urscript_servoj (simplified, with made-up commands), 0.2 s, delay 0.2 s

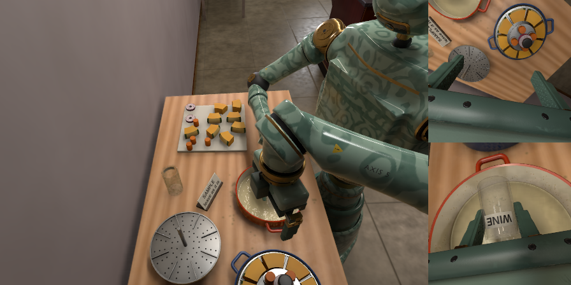R joints 48 29 -81 111 -153 50 -5, 372 57 54, 22 70 -68, 96 -29 1, 45. L joints 128 39 -108 85 155 -119 83, 496 242 393, 0 0 -100, 0 100 0, 110. Torso joints 398. Base. Camera 648 454 867, -15 -65 -75, -95 30 -7
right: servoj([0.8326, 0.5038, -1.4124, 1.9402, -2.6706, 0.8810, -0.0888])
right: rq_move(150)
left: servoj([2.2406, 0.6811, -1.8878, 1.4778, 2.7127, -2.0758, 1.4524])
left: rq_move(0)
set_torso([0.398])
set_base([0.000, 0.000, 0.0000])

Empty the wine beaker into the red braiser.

right: servoj([1.0178, 0.3729, -1.5014, 1.8906, -2.6598, 1.2369, -0.0980])
right: rq_move(166)
left: servoj([2.2404, 0.6820, -1.8877, 1.4780, 2.7126, -2.0757, 1.4519])
set_base([0.000, 0.000, 0.0003])
